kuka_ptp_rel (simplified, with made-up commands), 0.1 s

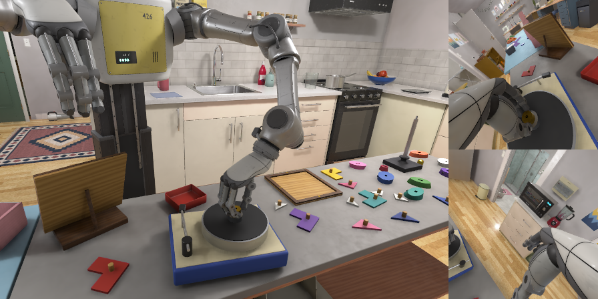R joints 56 77 -35 110 -111 79 -136, 609 -321 423, 0 0 -100, 100 0 0, 104, tips 9 -10 133, 25 112 135, 7 113 135, -11 113 131. L joints 84 26 -125 62 -3 37 74, 653 -19 125, 0 0 -100, 17 99 0, 22, tips 15 -29 134, 25 -68 135, 7 -65 136, -11 -63 132. Torso joints 847. Camera 1049 -419 504, -69 62 -37, 66 75 3

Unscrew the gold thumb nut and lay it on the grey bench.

R: PTP_REL {A1 -0.07, A2 0.04, A3 0.02, A4 -0.05, A5 0.03, A6 -0.08, A7 -0.07}
L: PTP_REL {A1 0.88, A2 1.54, A3 -0.48, A4 6.21, A5 1.61, A6 -11.28, A7 7.86}
L: GRIP(20.2)
L: SET_thumb({thumb_x -0.2, thumb_y -2.0, thumb_z 0.1})
L: SET_index({index_x 0.1, index_y 2.9, index_z 0.1})
L: SET_middle({middle_x 0.0, middle_y -2.7, middle_z 0.1})
L: SET_ring({ring_x 0.0, ring_y -3.2, ring_z 0.0})
